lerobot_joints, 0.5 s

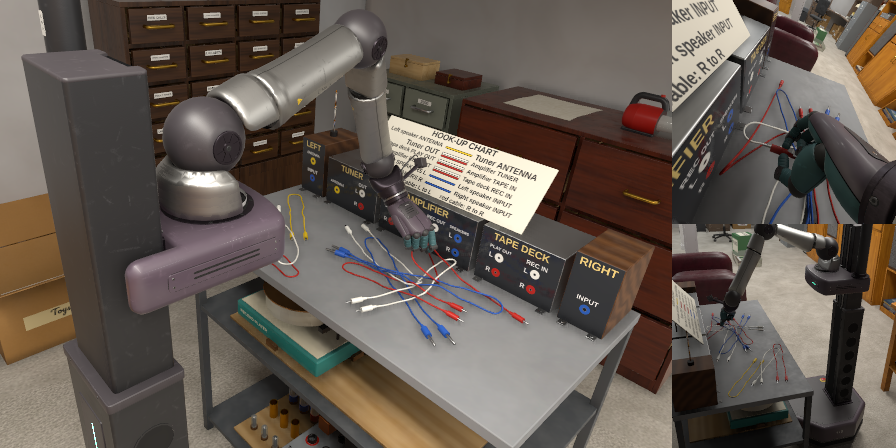R joints -4 71 11 77 113 -56 -14, 617 -20 60, 28 -5 -96, -20 -98 -1, 0, tips 17 35 106, 19 56 107, 6 45 62, -10 43 55, -22 42 51. Torso joints 819. Base. Camera -328 -666 697, 63 63 -46, 73 -68 6
{"j1.pos": -4.3, "j2.pos": 71.0, "j3.pos": 11.0, "j4.pos": 77.3, "j5.pos": 113.3, "j6.pos": -56.3, "j7.pos": -13.5, "grip.pos": 0, "thumb_x.pos": 16.9, "thumb_y.pos": 35.3, "thumb_z.pos": 106.2, "index_x.pos": 18.6, "index_y.pos": 56.3, "index_z.pos": 107.5, "middle_x.pos": 6.3, "middle_y.pos": 44.8, "middle_z.pos": 62.4, "ring_x.pos": -9.8, "ring_y.pos": 43.4, "ring_z.pos": 55.5, "little_x.pos": -21.8, "little_y.pos": 41.6, "little_z.pos": 50.8, "t1.pos": 819.5, "forward.pos": 0.0, "left.pos": 0.0, "turn_left.pos": 0.0}

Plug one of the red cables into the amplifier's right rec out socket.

{"j1.pos": -7.1, "j2.pos": 78.0, "j3.pos": 11.8, "j4.pos": 68.2, "j5.pos": 109.1, "j6.pos": -54.8, "j7.pos": -21.1, "grip.pos": 0, "thumb_x.pos": 18.4, "thumb_y.pos": 41.9, "thumb_z.pos": 103.5, "index_x.pos": 20.0, "index_y.pos": 48.5, "index_z.pos": 103.0, "middle_x.pos": 6.3, "middle_y.pos": 44.5, "middle_z.pos": 63.1, "ring_x.pos": -9.9, "ring_y.pos": 43.7, "ring_z.pos": 55.1, "little_x.pos": -21.2, "little_y.pos": 40.8, "little_z.pos": 51.5, "t1.pos": 819.5, "forward.pos": -0.1, "left.pos": 0.2, "turn_left.pos": 0.0}
